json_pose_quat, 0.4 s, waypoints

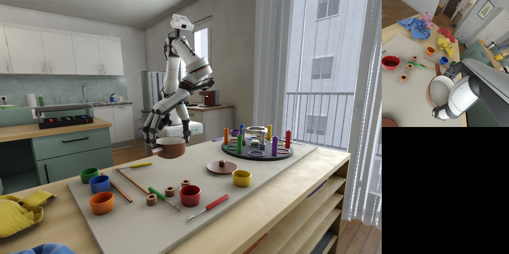R 624 -313 126, 0 -1 -100, -16 -99 1, 105, tips 21 4 177, 34 131 178, 9 131 178, -14 60 80, -31 59 72. Base. Camera 1232 -634 315, -81 55 -20, 57 82 -3
{"arm": {"position": [0.624, -0.313, 0.126], "rotation": [0.003, 0.997, -0.082, 0.001], "gripper": 0.105, "thumb": [0.021, 0.004, 0.177], "index": [0.034, 0.131, 0.178], "middle": [0.009, 0.131, 0.178], "ring": [-0.014, 0.060, 0.080], "little": [-0.031, 0.059, 0.072]}, "base": [0.000, 0.000, 0.000]}

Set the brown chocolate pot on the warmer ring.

{"arm": {"position": [0.632, -0.220, 0.146], "rotation": [0.001, 0.999, 0.045, 0.000], "gripper": 0.090, "thumb": [0.022, 0.039, 0.175], "index": [0.033, 0.113, 0.178], "middle": [0.009, 0.115, 0.177], "ring": [-0.014, 0.062, 0.079], "little": [-0.030, 0.059, 0.072]}}
